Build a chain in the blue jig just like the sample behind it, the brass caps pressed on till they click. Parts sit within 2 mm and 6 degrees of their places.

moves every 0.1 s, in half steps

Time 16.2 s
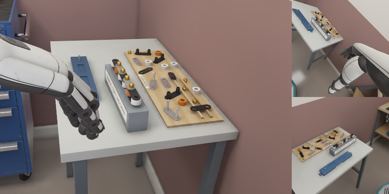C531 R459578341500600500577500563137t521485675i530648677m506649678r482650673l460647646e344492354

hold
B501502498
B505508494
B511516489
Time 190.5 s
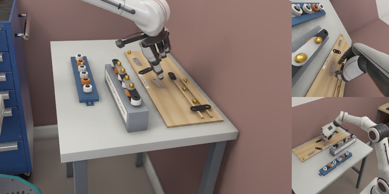C531 R518622498538592509478500597024t521535679i524598680m507562605r486557594l470555585e405539453

Rt500451499i500547499
Rt501460497i501534497
Ri501519497
Rt500489498i500509498
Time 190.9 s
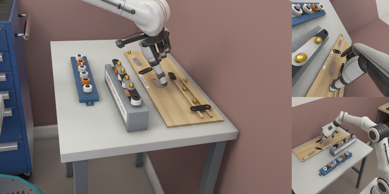C531 R518622498538592509478500597091t522490677i524641679m506562605r486557594l470555585e405539453

Ri499507498m501500500
Rt500496499
Ri499504498
Ri499503499m501500500
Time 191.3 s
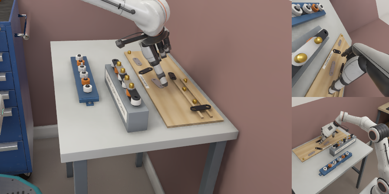C531 R518622498538592509478500597098t521484675i523644678m507562605r486557594l470555585e405539453

hold
R500498500500502500500t500505501i499495500
R501500502499508502500t500511501i499488501m501500500
R504500507501516504500t500515501
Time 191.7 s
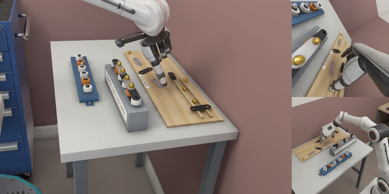C531 R519622498537592507482500598085t522493676i522636678m509562605r486557594l470555585e405539453

R508500510500524508500t499513500i499491500
R509502513499532510500t499512500i499488500
R511504513499536510500t500513500i500488500
R511502513501536511500t500513500i500488500
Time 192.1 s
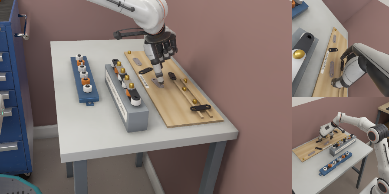C531 R521623500530595499506500600061t521510677i521622678m509562605r486557594l470555585e405539455

R513502514501536511500t500511500i500488498
R513502514501538511500t500509498i500488492
R513502512503538511500t500509491i501488483
R513502512506538510500t501510484i502489482
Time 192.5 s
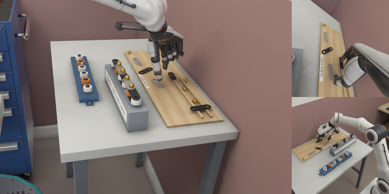C531 R524624503519598494534500594037t521525670i522604664m509562605r486557594l470555585e406539457

R513504512506536510500t500505488i502490488
R511504511506538510500t501503491i502490496
R511504511506536508500t502507492i501494499
R514502510506536508500t502512494i500495500
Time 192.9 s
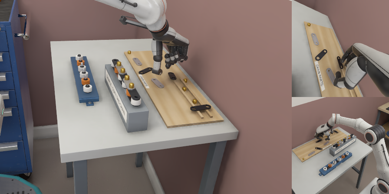C531 R526625506508599494559500581023t523533656i524593656m509561605r486557594l470555585e406540459

R514504510506538508500t501510497i500497500
R512504509509538506500t501507499
R510504509509536506500t500496500i501498500
R512504509509536505500t500497499i501496498m500500498r500500498l500500498
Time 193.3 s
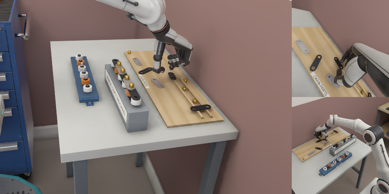C531 R529627508501600500579500561017t524538655i525591657m509561605r486557594l470555585e407541461

R512504509511538505500t500502500i500499500m500500501r499500500l501500500
R510504509511538505500t500503500i499499500m500500501
R510504509511536505500t500505499i500498499m500501498r500501498l500500498
R510504509510536503500t500501500i500501500m500501500r501500500l500500501
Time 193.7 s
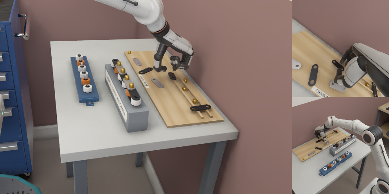C531 R532628511497600509593500536012t524542654i525588656m509562603r486557592l470555583e407541462

R511506507510538501500t500501501r500500501l500500501
R508504508510534501500
R506504508510530501500t500501500
R505504505508524500500
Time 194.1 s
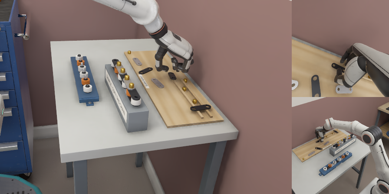C531 R534629513499598518599499512013t524542655i525591656m509562605r486557594l469555585e407541464

R504504501504514499500
R500502500500506500500
hold
hold
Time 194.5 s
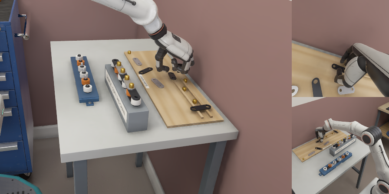C531 R534630514499598519600499507013t524543654i525591656m509562605r486557594l469555585e407541465

hold
R498502499501498498500
R499508502
R500512500499498498500
R498514499
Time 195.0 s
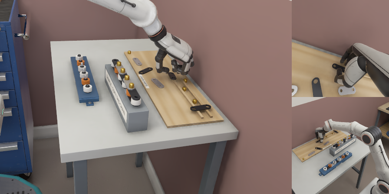C531 R534632514500598518600498508013t524543654i525591656m509562605r486557594l469555585e407541465

R498512499
R498508499
hold
hold
